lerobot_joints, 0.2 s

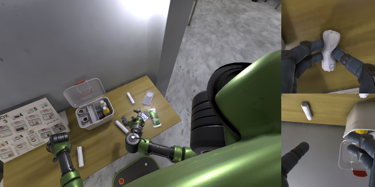R joints -45 -26 114 -70 -88 -29, 417 -150 172, 82 -3 -58, -7 99 -14, 63, tips 0 -41 146, 12 40 147, -12 40 147. L joints 4 0 84 -39 -68 -106, 477 317 22, 0 1 -100, 37 93 0, 12, tips 0 15 144, 12 -15 146, -12 -15 146. Torso joints 704. Base. Camera 92 -36 947, 47 -28 -84, -51 -86 0
{"right_j1.pos": -44.6, "right_j2.pos": -26.2, "right_j3.pos": 113.8, "right_j4.pos": -69.7, "right_j5.pos": -88.2, "right_j6.pos": -28.9, "right_grip.pos": 50, "right_thumb_x.pos": 0.0, "right_thumb_y.pos": -40.7, "right_thumb_z.pos": 145.7, "right_index_x.pos": 11.5, "right_index_y.pos": 39.8, "right_index_z.pos": 146.7, "right_middle_x.pos": -11.5, "right_middle_y.pos": 39.6, "right_middle_z.pos": 146.7, "left_j1.pos": 4.5, "left_j2.pos": -0.4, "left_j3.pos": 84.0, "left_j4.pos": -38.6, "left_j5.pos": -68.4, "left_j6.pos": -106.5, "left_grip.pos": 10, "left_thumb_x.pos": 0.0, "left_thumb_y.pos": 14.6, "left_thumb_z.pos": 143.9, "left_index_x.pos": 11.5, "left_index_y.pos": -15.1, "left_index_z.pos": 145.6, "left_middle_x.pos": -11.5, "left_middle_y.pos": -14.6, "left_middle_z.pos": 145.8, "t1.pos": 703.9, "forward.pos": 0.0, "left.pos": 0.0, "turn_left.pos": 0.0}

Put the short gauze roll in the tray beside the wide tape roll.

{"right_j1.pos": -44.6, "right_j2.pos": -26.2, "right_j3.pos": 113.8, "right_j4.pos": -69.7, "right_j5.pos": -88.2, "right_j6.pos": -28.9, "right_grip.pos": 51, "right_thumb_x.pos": 0.0, "right_thumb_y.pos": -40.3, "right_thumb_z.pos": 145.8, "right_index_x.pos": 11.5, "right_index_y.pos": 40.3, "right_index_z.pos": 146.7, "right_middle_x.pos": -11.5, "right_middle_y.pos": 39.9, "right_middle_z.pos": 146.7, "left_j1.pos": 4.4, "left_j2.pos": -0.5, "left_j3.pos": 84.8, "left_j4.pos": -38.5, "left_j5.pos": -69.0, "left_j6.pos": -106.9, "left_grip.pos": 0, "left_thumb_x.pos": 0.0, "left_thumb_y.pos": 8.8, "left_thumb_z.pos": 141.8, "left_index_x.pos": 11.5, "left_index_y.pos": -10.2, "left_index_z.pos": 144.0, "left_middle_x.pos": -11.5, "left_middle_y.pos": -9.5, "left_middle_z.pos": 144.1, "t1.pos": 703.9, "forward.pos": -0.1, "left.pos": -0.1, "turn_left.pos": 0.0}
